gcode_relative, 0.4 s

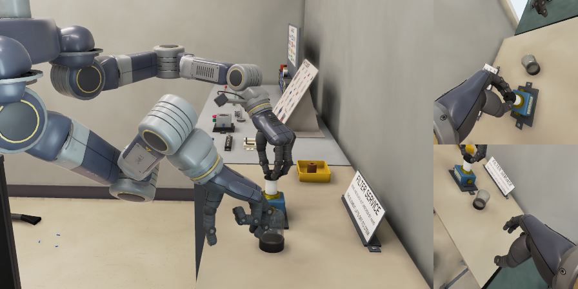R 442 -200 123, 1 1 -100, 93 38 1, 66, tips 15 6 124, 24 87 125, 6 88 125, -10 40 66, -22 39 60. L 547 112 121, 0 0 -100, -63 78 1, 17, tips 15 -31 124, 24 -62 126, 7 -62 125, -10 -43 56, -22 -42 51. Base. Camera 401 -905 491, 2 96 -28, 100 -2 -1

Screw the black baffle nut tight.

T1 G91 G1 X0.0 Y0.0 Z0.0 A0.0 B0.0 C0.0 S66.5
T2 G91 G1 X0.0 Y-0.1 Z-0.2 A-0.3 B0.0 C-37.6 S2.1
T2 M100 (thumb) 0.1 6.8 2.4
T2 M100 (index) 0.4 -3.7 0.3
T2 M100 (middle) -0.1 -3.2 0.8
